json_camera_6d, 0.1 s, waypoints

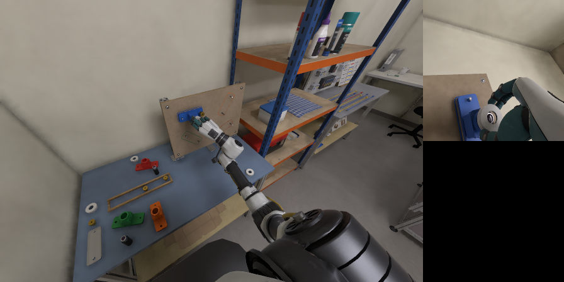R -70 -95 697, -51 -58 64, -61 -28 -74, 40, tips 15 18 124, 23 73 125, 6 73 125, -10 43 56, -22 42 51. Base. Head -30 42. Camera 1544, 0 -74 -67
{"arm": {"position": [-0.070, -0.095, 0.697], "rotation": [-0.605, 0.768, 0.211, -0.611, -0.278, -0.742], "gripper": 0.040, "thumb": [0.015, 0.018, 0.124], "index": [0.023, 0.073, 0.125], "middle": [0.006, 0.073, 0.125], "ring": [-0.010, 0.043, 0.056], "little": [-0.022, 0.042, 0.051]}, "base": [0.000, 0.000, 0.000], "head": [-0.521, 0.732]}

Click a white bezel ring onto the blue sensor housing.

{"arm": {"position": [-0.072, -0.097, 0.699], "rotation": [-0.606, 0.767, 0.211, -0.610, -0.277, -0.742], "gripper": 0.024, "thumb": [0.017, 0.043, 0.118], "index": [0.022, 0.060, 0.123], "middle": [0.007, 0.062, 0.122], "ring": [-0.010, 0.041, 0.057], "little": [-0.021, 0.041, 0.053]}, "base": [0.000, 0.000, -0.001], "head": [-0.505, 0.732]}
